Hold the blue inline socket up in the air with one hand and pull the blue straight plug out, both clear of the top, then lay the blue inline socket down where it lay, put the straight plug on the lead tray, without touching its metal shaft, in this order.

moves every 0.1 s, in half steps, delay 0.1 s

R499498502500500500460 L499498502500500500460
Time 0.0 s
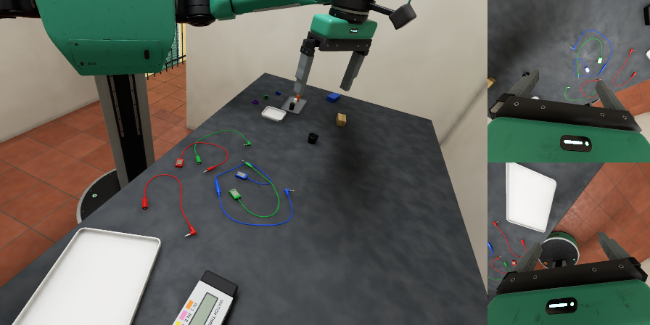C539 R415561302500600500411500455110e328519334 L545551374500600500411500455110e561509466

R514504518503502495460 L489516508500496500460
R538514540504504487460 L473544518500490500460
R559522562507508481460 L461568526500486500460
R570524571508510479462 L457580530500484500462
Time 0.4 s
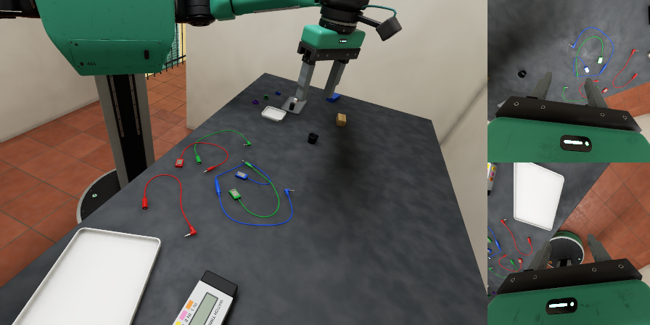C539 R421564307507600502410507457060e328520333 L541557376500600500413500451053e562510467

R574526573509508477500e517520493 L453584533500482500500e507526512
R574524573508508475500 L453584533500482500500e506524510
R573524575508510475500 L451582532500482500500e505522507
R573526575509510476500 L451584532500482500500
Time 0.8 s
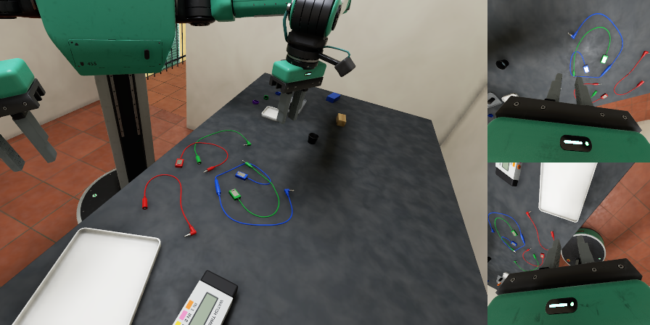C539 R437569323524597507410525464032e331524332 L532576383500600500420500440026e564516471

R574526573509508476500 L454584531500484500500
R576524574509508476500 L455586529500484500500
R574524573509510476500e537526493 L461584526500486500500
R571524574508510475500 L469582518500490500500
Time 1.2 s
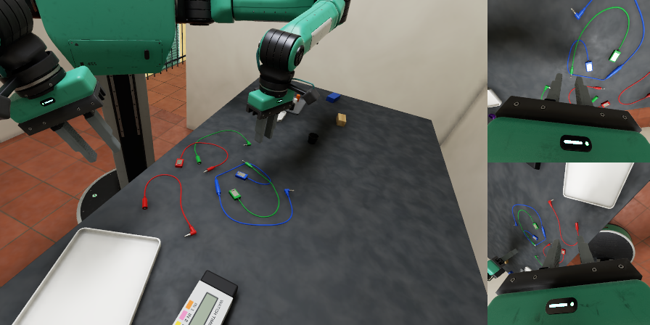C539 R454575339541591511414542473032e337531330 L522595390500600500429500430026e565522471

R559520562506508478500 L481568513500494500500
R542512542505504485500 L490544506e502512492
R521504521 L496522503
R505502509502502496500
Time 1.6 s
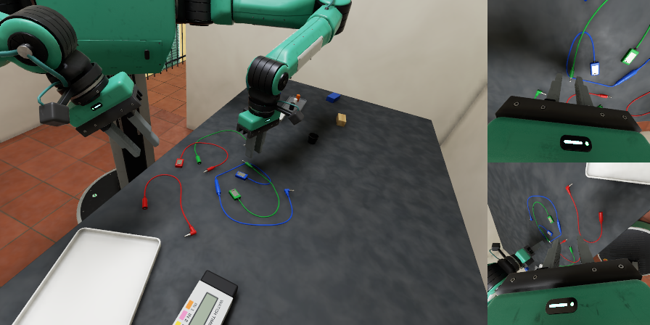C539 R465579350553584513419554479032e343536329 L519608392500600500431500427026e565528469

hold
R497498501
hold
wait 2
R497496501
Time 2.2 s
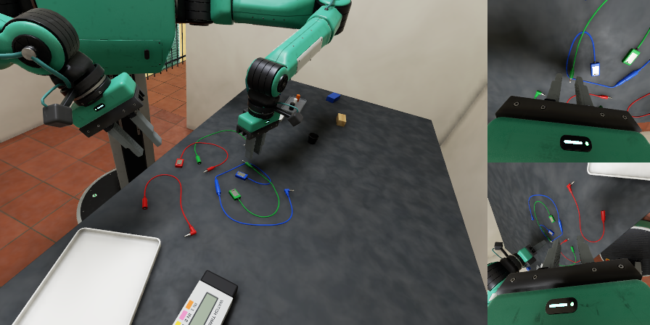C539 R466579351554583513419555480032e344536329 L519608392500600500431500427026e565528469

L497496501
hold
hold
L497502501500498500489
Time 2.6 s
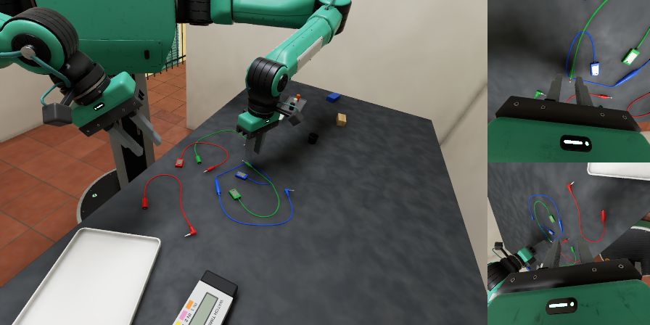C539 R466579351554583513419555480032e344536329 L518608392500600500431500427026e565528469

L495514497
L491528496498498499500
L491532496
L495528497
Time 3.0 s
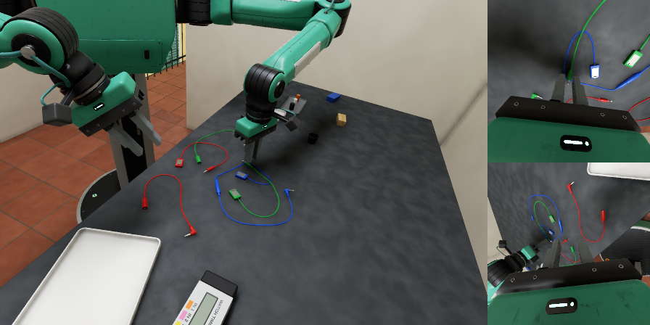C539 R466579351554583513419555480032e344536329 L517613391500600500432500426015e565529467

R496498503 L496524498
L497518501
L499510502
R499498502
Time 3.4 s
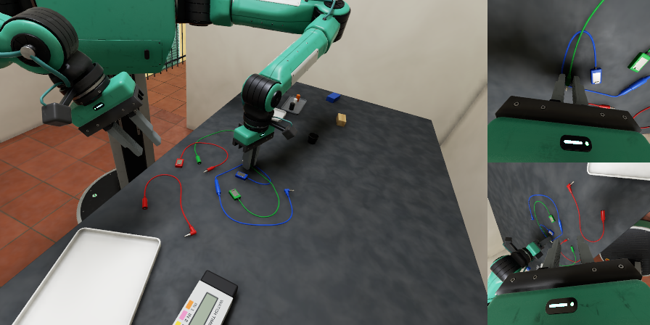C539 R465579351554583513419555480032e344536329 L517617391500600500432500426015e565532465

L499500502
L499500502500500500485
hold
hold
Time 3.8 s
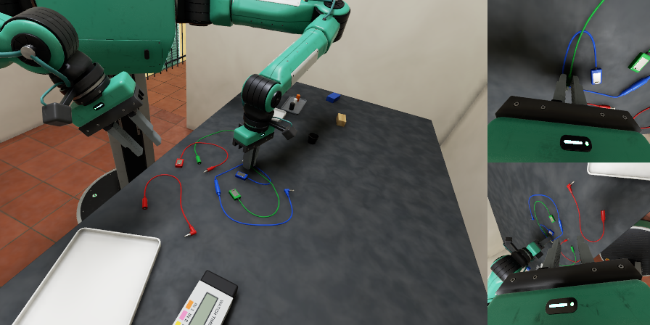C539 R465579351554583513419555480032e344536329 L517617391500600500432500426008e565532465

hold
hold
hold
L499490502
L502480505
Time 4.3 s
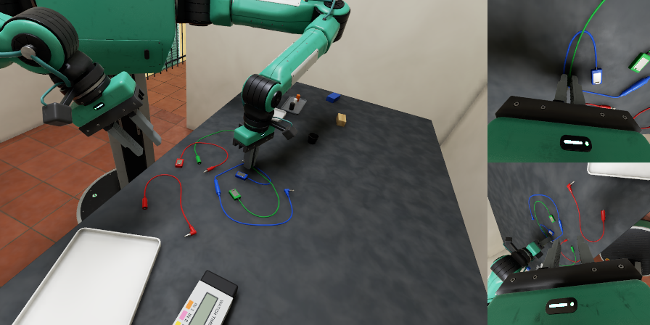C539 R465579351554583513419555480032e344536329 L517617391500600500432500426007e565532465

L512480517
L519488525
L519502525
L516512519
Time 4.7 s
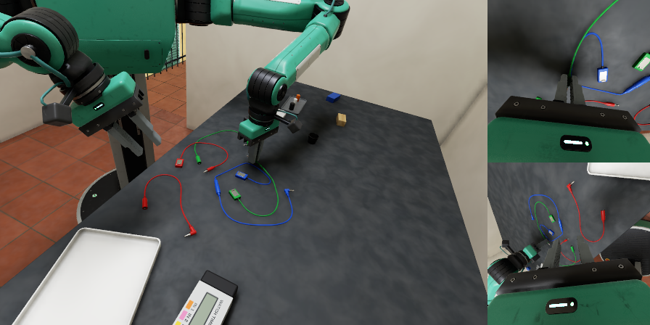C539 R465579351554583513419555480032e344536329 L520615394500600499432500426007e565531471

L508514511e500500504
L500512504
hold
L497500501
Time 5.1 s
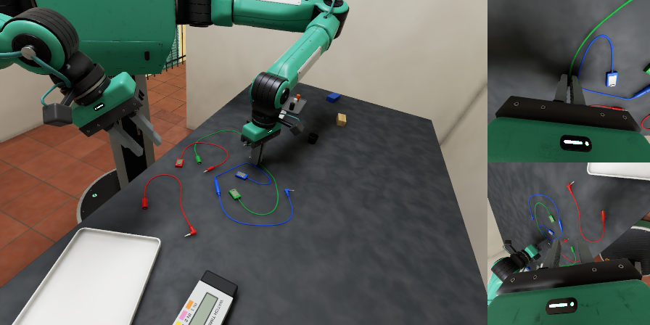C539 R465579351554583513419555480032e344537329 L522617396500600500432500426007e566532473

hold
hold
L499500502500500500510
L499500502500500500509
hold
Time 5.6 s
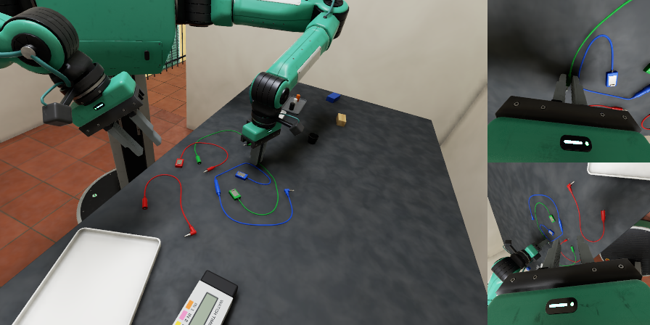C539 R465579351554583513419555480032e344537329 L522618396500600500432500426016e566532473

hold
L497494501
L495470497
L491448491500504500516
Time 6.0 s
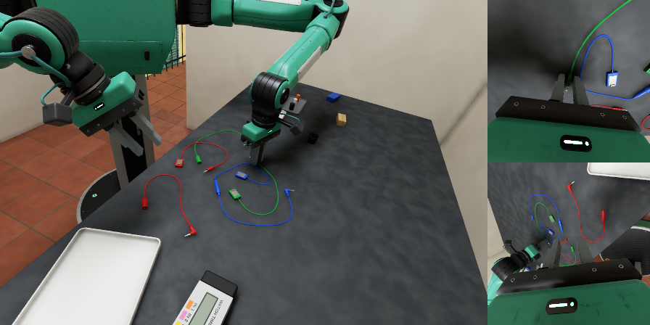C539 R466579351554583513419555480032e344537329 L522617396500600500432500426016e566532473

L476458466500516500500
L458478440500528500500
L450494428500534500500
L449496425500534500500e475492404
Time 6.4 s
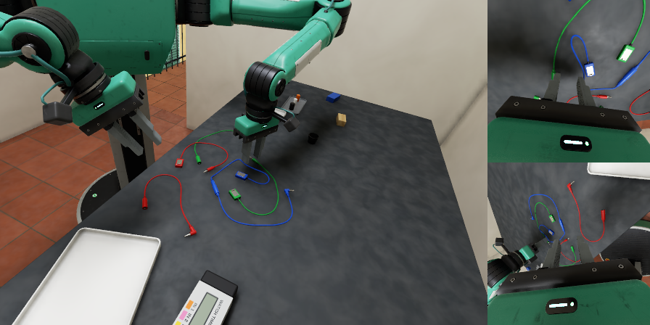C539 R465579351554583513419555480032e344537329 L516610387500600500422500437032e564529465

L449496425498534499500e472494407
L449496427498536499500e466498408
L450498428498536499500e465500417
L454498429497532501500
